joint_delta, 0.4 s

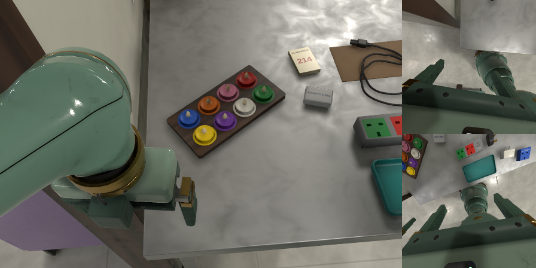R joints 129 12 -95 94 -95 108 -134, 411 3 349, 0 0 -100, 0 -100 0, 110. L joints 49 100 -40 136 129 -103 71, 303 392 203, 0 0 -100, -1 -100 0, 110. Torso joints 311. Camera 165 277 596, 54 11 -84, 8 -99 -8

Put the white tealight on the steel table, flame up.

R499499491494505493495500 L498491486497482506499500 T508
